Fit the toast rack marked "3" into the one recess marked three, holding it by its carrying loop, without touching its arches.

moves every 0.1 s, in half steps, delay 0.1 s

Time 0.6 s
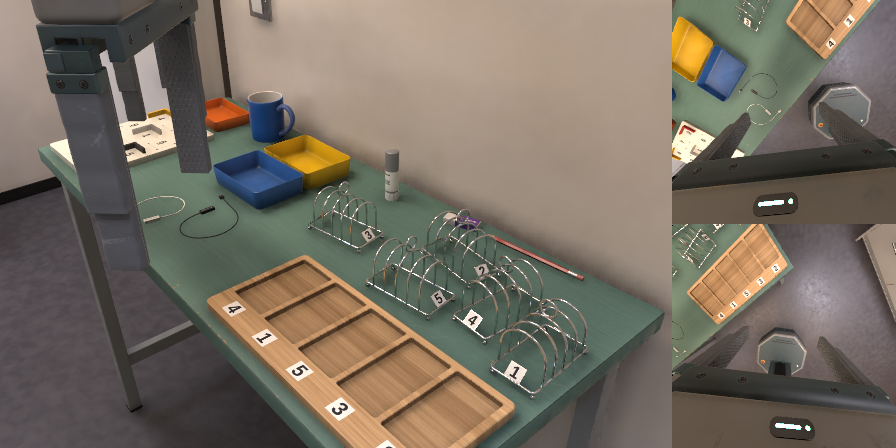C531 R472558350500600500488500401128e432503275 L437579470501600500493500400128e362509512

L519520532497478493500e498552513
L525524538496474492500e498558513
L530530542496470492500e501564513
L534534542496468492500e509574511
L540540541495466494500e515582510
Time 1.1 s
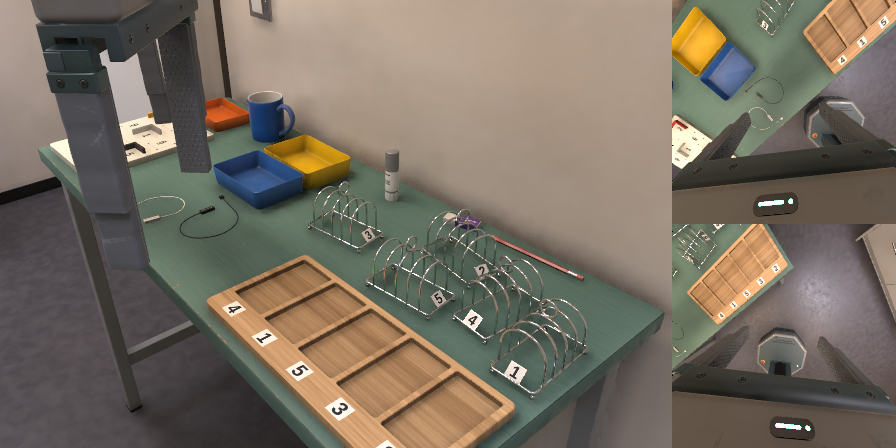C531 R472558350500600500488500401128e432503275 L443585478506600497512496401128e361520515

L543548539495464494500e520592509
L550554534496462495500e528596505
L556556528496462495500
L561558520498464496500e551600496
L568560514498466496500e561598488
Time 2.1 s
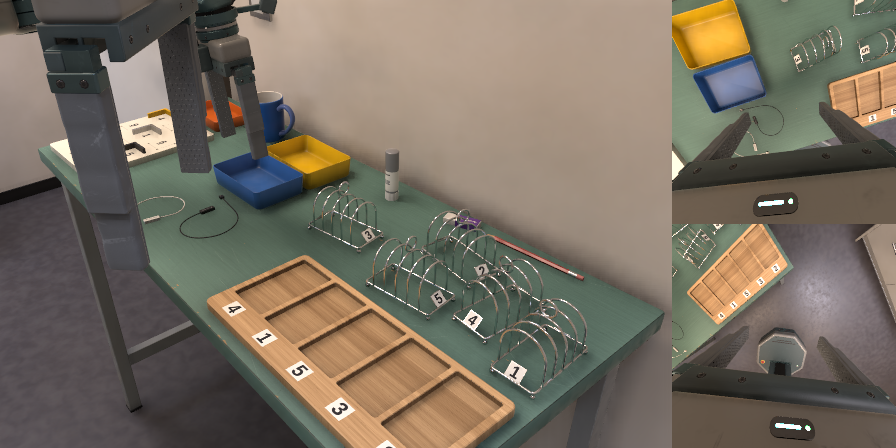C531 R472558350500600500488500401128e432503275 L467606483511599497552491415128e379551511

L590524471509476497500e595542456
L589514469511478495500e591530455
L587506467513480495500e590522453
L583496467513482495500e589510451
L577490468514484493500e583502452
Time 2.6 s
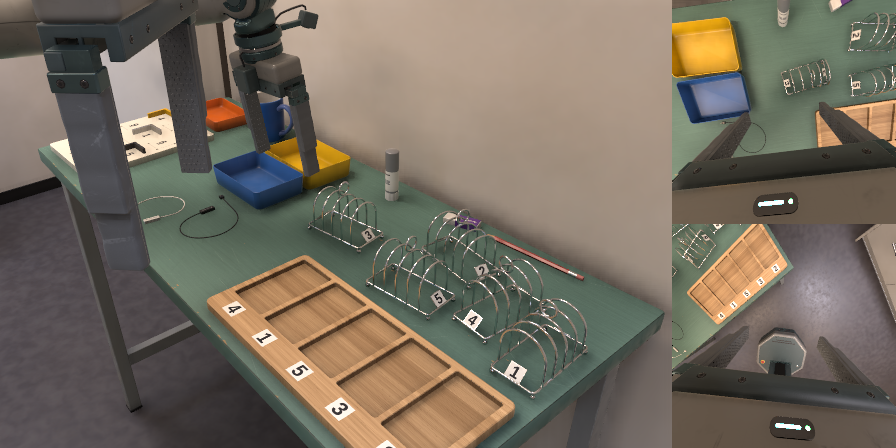C531 R472558350500600500488500401128e432503275 L486609477513599506565496424128e396557503

L572484469514486493500e576492455
L565480472514488493500e571490456
L557476476513488492500e560490461
L548476479512490493500e550488466
L538478483509492494500
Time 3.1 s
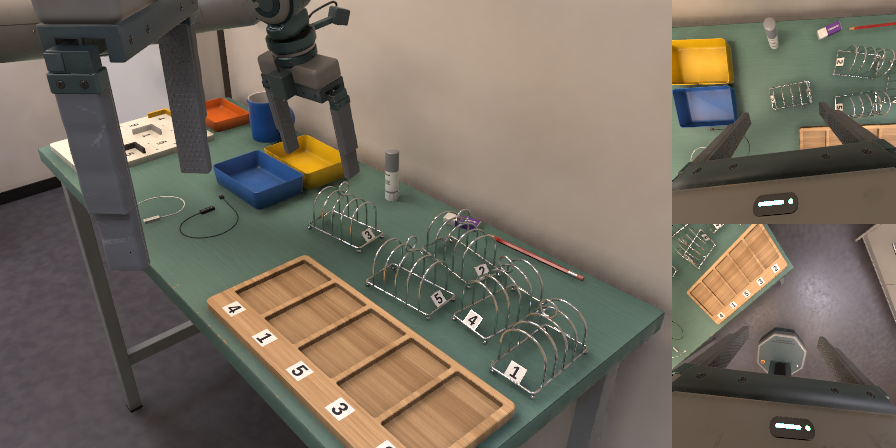C531 R472558350500600500488500401128e432503275 L498606473516597516571499430128e409555495

L529480486508494496500
L520484489505496496500
hold
hold
hold
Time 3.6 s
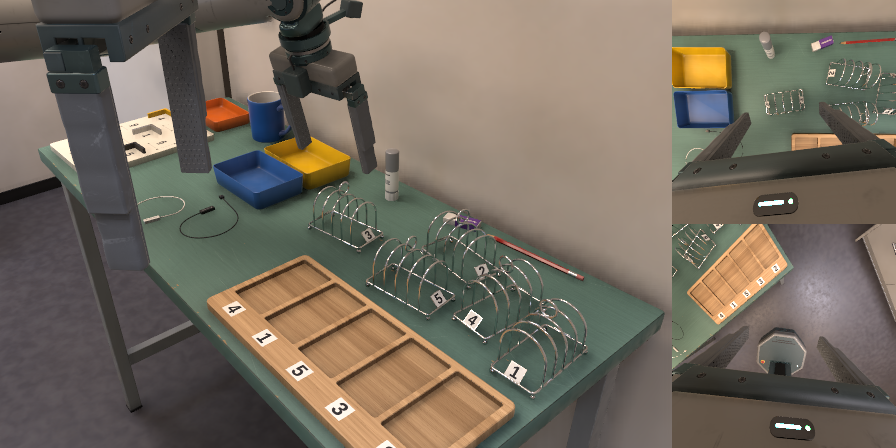C531 R472558350500600500488500401128e432503275 L502604471518597519573500431128e413554492

L498496499
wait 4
L495496497
L495494497
hold
hold
hold
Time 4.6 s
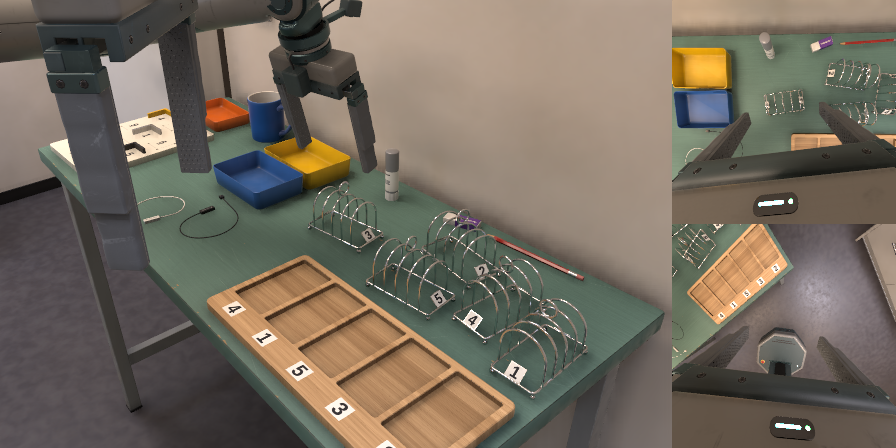C531 R472558350500600500488500401128e432503275 L501603471518597519573500431128e413554492

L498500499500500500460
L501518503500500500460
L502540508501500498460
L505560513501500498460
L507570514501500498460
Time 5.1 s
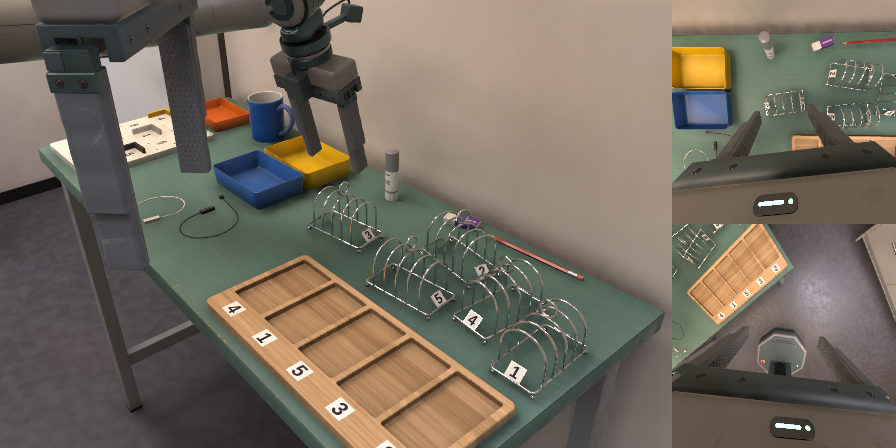C531 R472558350500600500488500401128e432503275 L502610473518597519573500431046e412555493

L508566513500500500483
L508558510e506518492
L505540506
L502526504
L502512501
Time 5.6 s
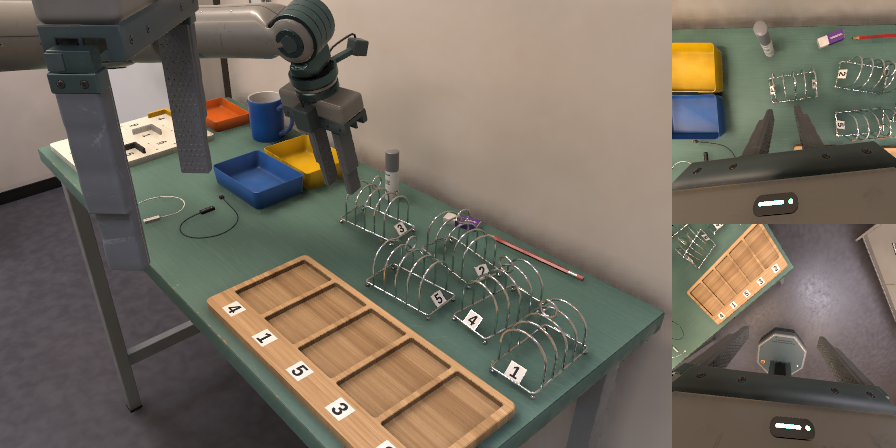C531 R472558350500600500488500401128e432503275 L504619475518597519573500431038e412559492

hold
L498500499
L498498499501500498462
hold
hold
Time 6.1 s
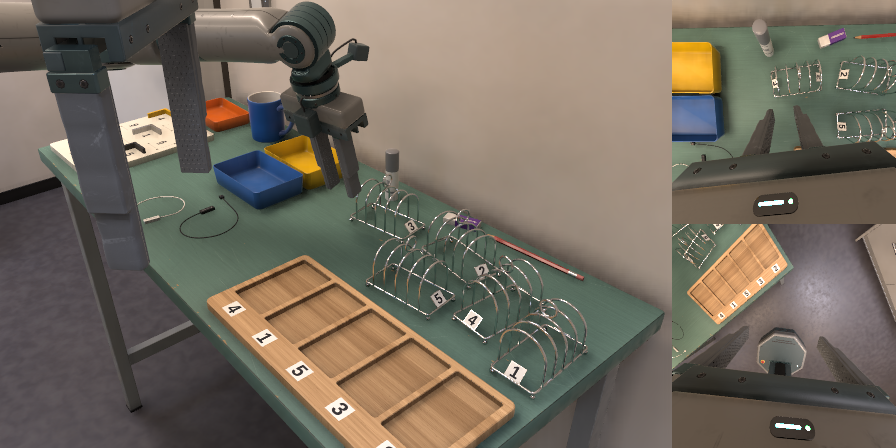C531 R472558350500600500488500401128e432503275 L504620475518596519573500431006e412559492

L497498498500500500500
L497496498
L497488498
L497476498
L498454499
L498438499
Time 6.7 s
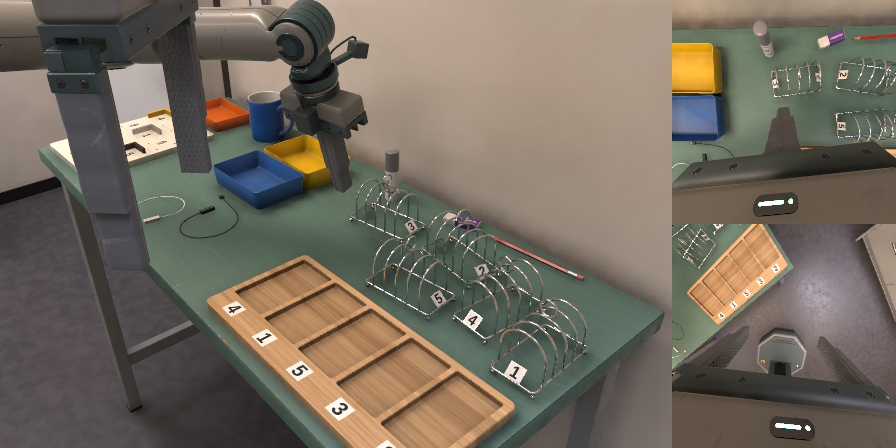C531 R472558350500600500488500401128e432503275 L504618475518597519573500431000e412558492

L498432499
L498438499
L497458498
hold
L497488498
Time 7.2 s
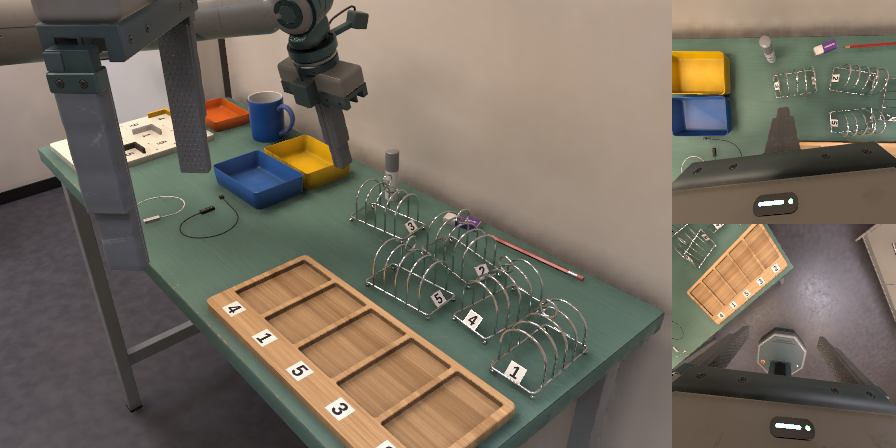C531 R472558350500600500488500401128e432503275 L504608475518597519573500431000e413555492

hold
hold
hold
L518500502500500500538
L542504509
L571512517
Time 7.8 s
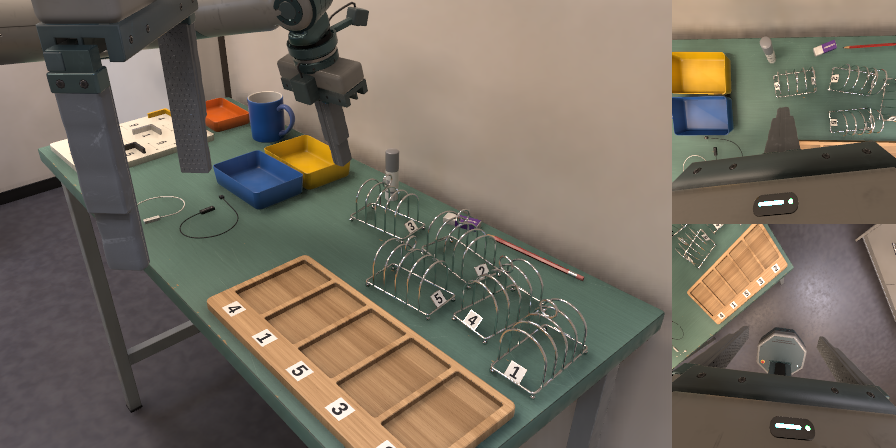C531 R472558350500600500488500401128e432503275 L506608475518597519573500431034e414555491

L587522521
L582534522501502498500
L564542519
L540548515
L523546513
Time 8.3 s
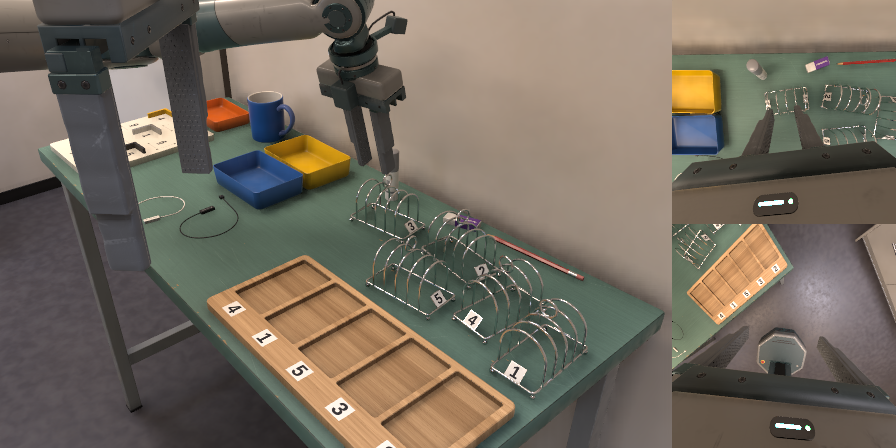C531 R472558350500600500488500401128e432503275 L520615479517597518572500431038e424557481

L512538508e514510483
L505524506
L502512501
hold
hold
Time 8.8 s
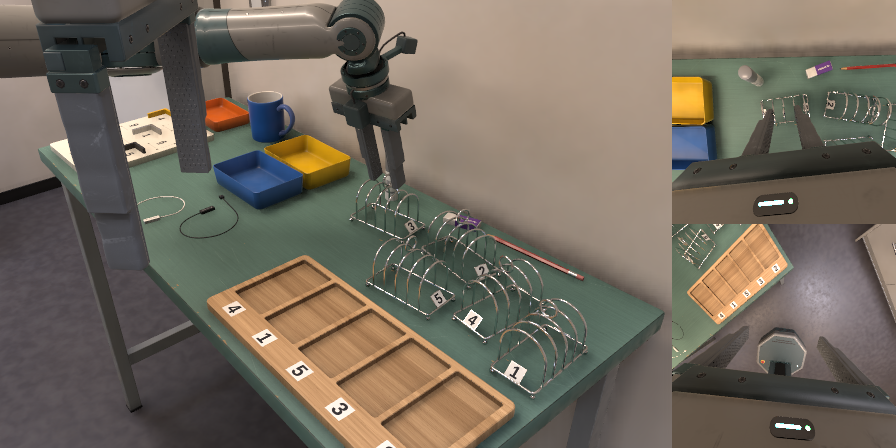C531 R472558350500600500488500401128e432503275 L522620481518597519572500431038e425558480

L497498498500500500462
hold
L498496499
hold
L498494499
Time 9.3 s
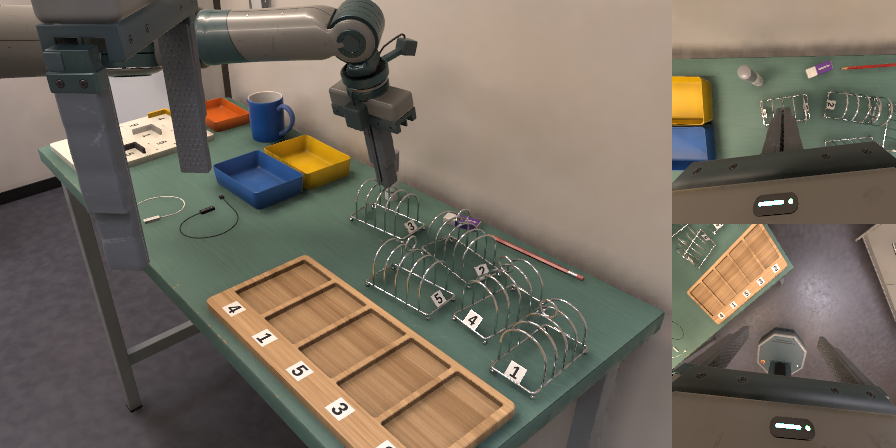C531 R472558350500600500488500401128e432503275 L522620481518597519572500431003e425558480

L497484498
L497472498
L497446498
L497426498
L497418498
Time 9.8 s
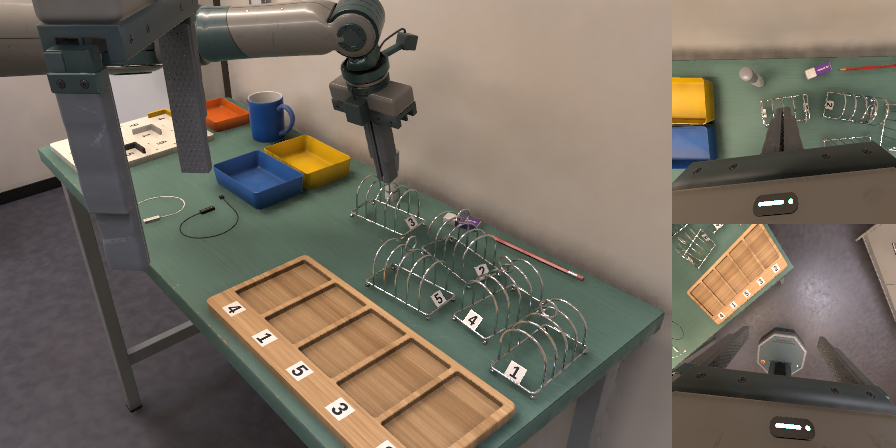C531 R472558350500600500488500401128e432503275 L522616481518597519572500431003e425556480

L497424498
L497448498
hold
hold
hold
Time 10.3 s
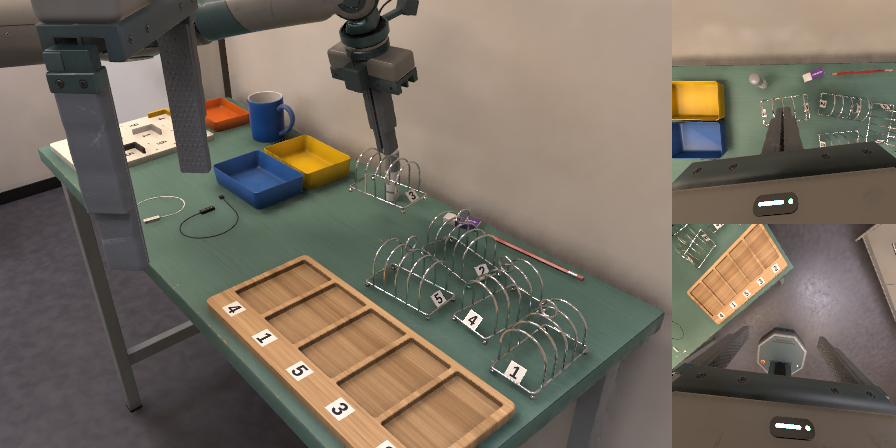C531 R472558350500600500488500401128e432503275 L522605481518597519572500431003e426552480

hold
L498472496500506500500
L497448491500512500500
L497420472500524500500
L497406452500532500500
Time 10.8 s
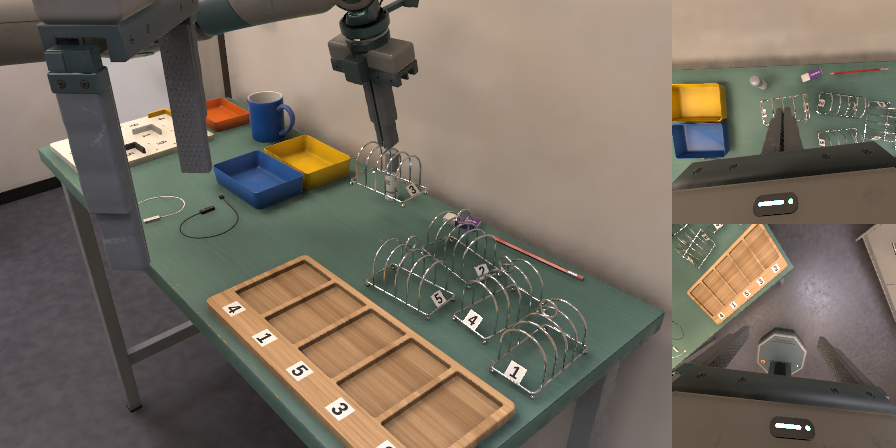C531 R472558350500600500488500401128e432503275 L522598479519597517567500426003e426550480

L496416425500542500500
L495436405500548500500e512476489
L494464392500552500500
L495482386500554500500
L495492383500554500500
